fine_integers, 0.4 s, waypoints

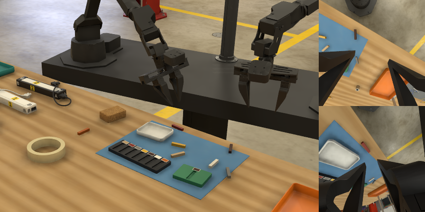R 361 22 88, 7 46 -89, -84 51 19, 24. L 426 287 156, 1 2 -100, -5 100 2, 66. Camera 1523 501 657, -82 -37 -43, -43 90 3
36099,2224,8849,-13142,24725,5459,2362,42596,28672,15624,-747,31278,360,6600

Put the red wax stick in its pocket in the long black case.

36913,3611,4149,-15247,20928,5114,2380,42601,28685,15624,-748,31271,371,6600
